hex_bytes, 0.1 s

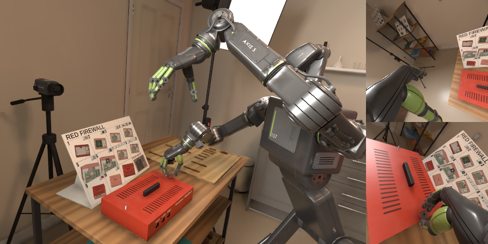R 0 470 904, 0 100 0, -98 0 -19, 24, tips 14 27 125, 24 66 126, 6 66 126, -9 40 64, -22 39 56. L -14 90 616, 0 100 0, 97 0 23, 96, tips 15 12 123, 21 -106 124, 4 -106 125, -13 -107 122, -28 -104 102. Base. Camera 568, 3 25 97, 99 -11 0

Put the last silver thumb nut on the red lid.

7F58017E2800800800C0F800800800800800800800800800800800800800800800800800800800800800000800800800800800800800800800800800800800800800800800800
